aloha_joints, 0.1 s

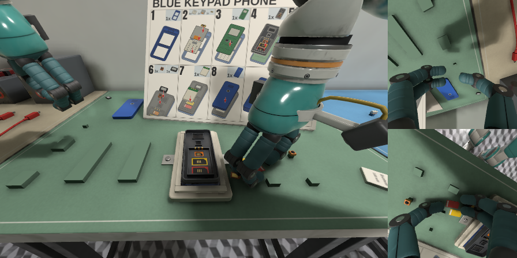R joints 73 35 -64 112 -109 97 129, 368 -35 5, -1 0 -100, -74 67 1, 27, tips 0 -23 129, 12 21 131, -12 22 131. L joints 69 99 -66 134 -100 71 138, 361 346 76, 18 7 -98, 14 99 9, 21, tips 0 20 129, 12 -18 131, -12 -18 130. Torso joints 470. Base. Head 17 34. Camera 192 25 188, 79 24 -56, 29 -96 0
[1.204, 1.725, -1.144, 2.344, -1.739, 1.244, 2.413, 0.17, 0.000, 0.020, 0.129, 0.012, -0.018, 0.131, -0.012, -0.018, 0.130, 1.278, 0.603, -1.113, 1.948, -1.903, 1.700, 2.258, 0.21, 0.000, -0.023, 0.129, 0.012, 0.021, 0.131, -0.012, 0.022, 0.131, 0.470, 0.000, 0.000, 0.000, 0.291, 0.599]

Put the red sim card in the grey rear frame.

[1.204, 1.725, -1.144, 2.344, -1.739, 1.244, 2.413, 0.17, 0.000, 0.020, 0.129, 0.012, -0.019, 0.131, -0.012, -0.019, 0.131, 1.266, 0.601, -1.124, 1.941, -1.921, 1.687, 2.254, 0.21, 0.000, -0.023, 0.129, 0.012, 0.021, 0.131, -0.012, 0.022, 0.131, 0.470, 0.000, 0.000, 0.000, 0.290, 0.599]
